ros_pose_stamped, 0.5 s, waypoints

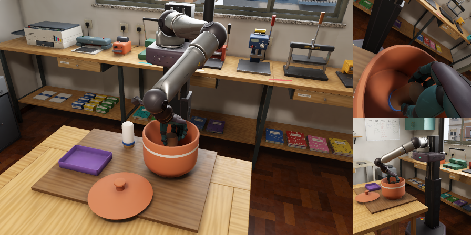R 504 132 142, 0 0 -100, -95 30 0, 42, tips 15 19 124, 21 75 125, 4 77 125, -12 71 122, -28 72 109. Base. Camera 1334 357 717, -85 -21 -49, -26 97 4
pose: {position: {x: 0.5044, y: 0.1319, z: 0.1415}, orientation: {x: -0.593, y: 0.805, z: -0.001, w: 0.002}}
gripper: {position: 0.0418}
thumb: {thumb_x: 0.0150, thumb_y: 0.0191, thumb_z: 0.1241}
index: {index_x: 0.0212, index_y: 0.0749, index_z: 0.1254}
middle: {middle_x: 0.0035, middle_y: 0.0769, middle_z: 0.1255}
ring: {ring_x: -0.0123, ring_y: 0.0705, ring_z: 0.1220}
little: {little_x: -0.0278, little_y: 0.0717, little_z: 0.1095}
base: {forward: 0.0000, left: 0.0000, turn_left: 0.000}

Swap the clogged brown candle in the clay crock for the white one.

pose: {position: {x: 0.5082, y: 0.1348, z: 0.1419}, orientation: {x: -0.950, y: 0.311, z: 0.000, w: 0.000}}
gripper: {position: 0.0268}
thumb: {thumb_x: 0.0154, thumb_y: 0.0509, thumb_z: 0.1143}
index: {index_x: 0.0201, index_y: 0.0578, index_z: 0.1215}
middle: {middle_x: 0.0040, middle_y: 0.0668, middle_z: 0.1233}
ring: {ring_x: -0.0123, ring_y: 0.0704, ring_z: 0.1221}
little: {little_x: -0.0277, little_y: 0.0721, little_z: 0.1095}
base: {forward: -0.0001, left: -0.0001, turn_left: 0.000}
